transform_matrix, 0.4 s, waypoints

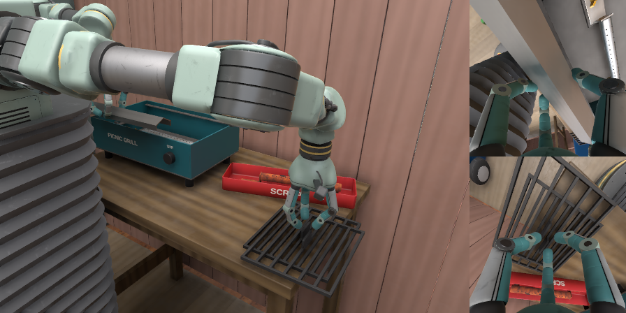R 325 -592 76, 1 0 -100, 5 100 0, 26, tips 0 -21 147, 18 11 147, -18 10 146. L 374 23 192, -1 0 -100, 100 -6 -1, 48, tips 0 49 146, 14 -18 142, -16 -17 142. Base. Camera -323 -770 510, 80 44 -41, 49 -87 2
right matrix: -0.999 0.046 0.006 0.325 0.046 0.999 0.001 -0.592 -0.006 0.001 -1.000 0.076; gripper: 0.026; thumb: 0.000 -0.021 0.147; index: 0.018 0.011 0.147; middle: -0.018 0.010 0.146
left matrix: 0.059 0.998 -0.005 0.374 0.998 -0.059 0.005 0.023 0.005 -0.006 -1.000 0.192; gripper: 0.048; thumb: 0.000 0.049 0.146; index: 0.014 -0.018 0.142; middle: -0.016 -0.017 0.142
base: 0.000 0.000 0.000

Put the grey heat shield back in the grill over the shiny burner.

right matrix: -0.999 0.046 0.006 0.325 0.046 0.999 0.001 -0.592 -0.006 0.002 -1.000 0.076; index: 0.019 0.011 0.147; middle: -0.018 0.011 0.146
left matrix: 0.058 0.998 -0.001 0.474 0.998 -0.058 0.004 -0.026 0.004 -0.001 -1.000 0.192; gripper: 0.033; thumb: 0.000 0.005 0.131; index: 0.013 0.013 0.133; middle: -0.014 0.013 0.133
